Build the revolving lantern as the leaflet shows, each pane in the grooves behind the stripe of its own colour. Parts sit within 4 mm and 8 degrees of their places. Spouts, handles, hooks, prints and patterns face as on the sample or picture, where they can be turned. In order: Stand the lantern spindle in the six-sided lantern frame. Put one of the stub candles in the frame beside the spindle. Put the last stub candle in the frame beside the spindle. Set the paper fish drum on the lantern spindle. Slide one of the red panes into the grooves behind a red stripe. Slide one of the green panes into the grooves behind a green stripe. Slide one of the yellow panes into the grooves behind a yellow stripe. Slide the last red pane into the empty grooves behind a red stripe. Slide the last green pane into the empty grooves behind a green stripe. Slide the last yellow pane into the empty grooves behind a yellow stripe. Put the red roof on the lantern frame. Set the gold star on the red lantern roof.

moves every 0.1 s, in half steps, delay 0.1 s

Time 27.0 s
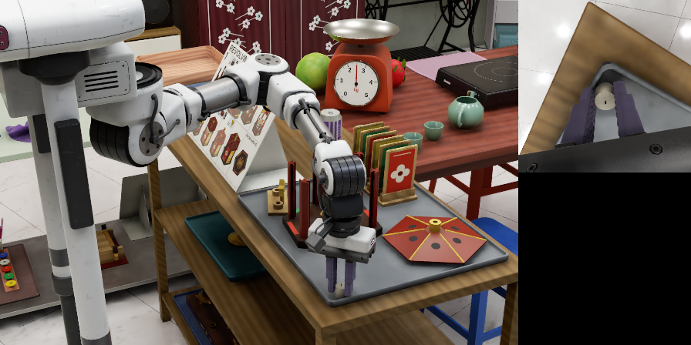C526 R533720571499600500409499542020e502646655

R501414516
R502404532
R503406550e454450531
R502416568
R502432582
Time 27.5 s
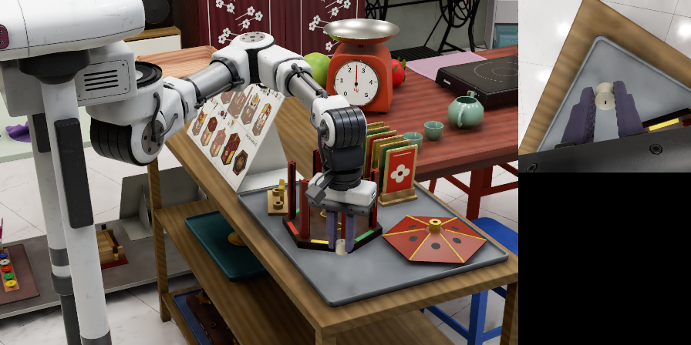C526 R534697579500600499409500543020e492635662

R505446594
R506456602
R506464604e424490532
R504466606e423490528
R506466606e429494524
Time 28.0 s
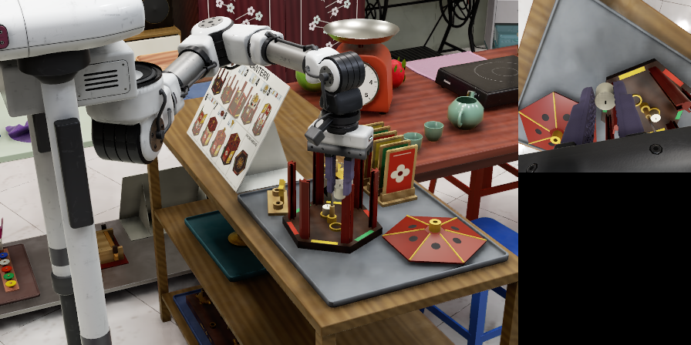C526 R535684604499600499409500543020e471632672

R505478598e443502517
R505500586e453510515
R503534562
R502570534
R501596512
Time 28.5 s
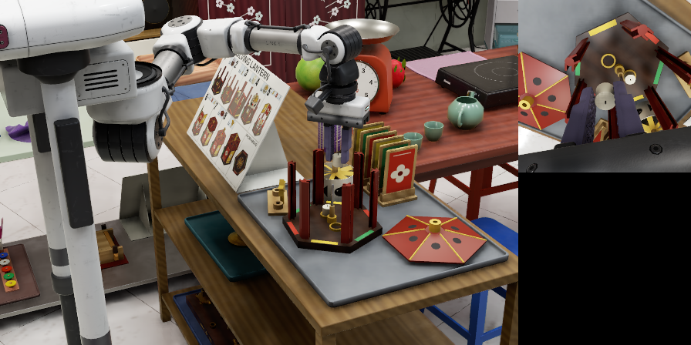C526 R537685626499600499409500542020e460637676

R500608502e496548504
R500602498
R500588498
R500564498
R500540500
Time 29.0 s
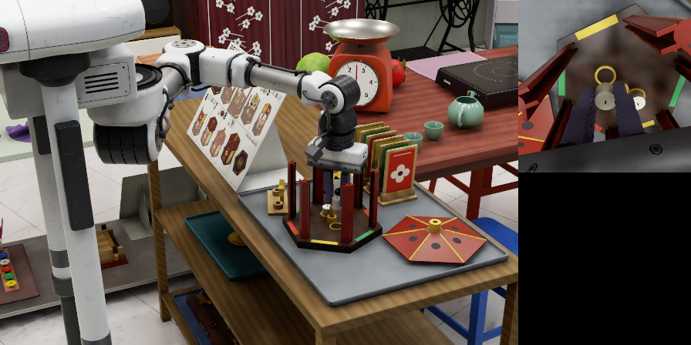C526 R537712627499600499409500543020e460649676

R500518500
hold
hold
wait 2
R500506500
R500512500
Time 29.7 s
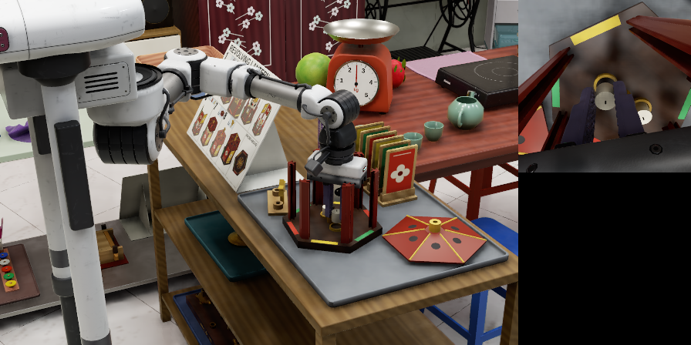C526 R537714627499600499409500542020e460651676

R500516500
R500518500
R500514500
R500510500
hold
